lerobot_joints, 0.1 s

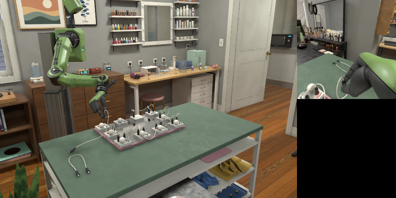R joints -1 56 88 -89 134, 401 -658 980, 37 -42 -83, -56 -81 16, 0, tips 14 36 125, 16 58 126, 7 44 66, -10 42 58. Torso joints 795. Base. Camera 688 -1806 1415, -4 96 -29, 100 4 -2
{"j1.pos": -1.5, "j2.pos": 55.8, "j3.pos": 87.7, "j4.pos": -89.3, "j5.pos": 133.7, "grip.pos": 0, "thumb_x.pos": 13.7, "thumb_y.pos": 36.2, "thumb_z.pos": 124.5, "index_x.pos": 16.3, "index_y.pos": 57.9, "index_z.pos": 126.3, "middle_x.pos": 6.8, "middle_y.pos": 44.5, "middle_z.pos": 65.8, "ring_x.pos": -10.5, "ring_y.pos": 42.0, "ring_z.pos": 58.1, "t1.pos": 795.0, "forward.pos": 0.0, "left.pos": 0.0, "turn_left.pos": 0.0}

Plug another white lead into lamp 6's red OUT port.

{"j1.pos": -1.6, "j2.pos": 52.8, "j3.pos": 86.3, "j4.pos": -85.1, "j5.pos": 140.9, "grip.pos": 0, "thumb_x.pos": 15.7, "thumb_y.pos": 45.1, "thumb_z.pos": 122.7, "index_x.pos": 17.5, "index_y.pos": 48.8, "index_z.pos": 123.5, "middle_x.pos": 6.8, "middle_y.pos": 44.4, "middle_z.pos": 65.9, "ring_x.pos": -10.5, "ring_y.pos": 42.0, "ring_z.pos": 58.1, "t1.pos": 795.0, "forward.pos": 0.0, "left.pos": 0.0, "turn_left.pos": 0.0}
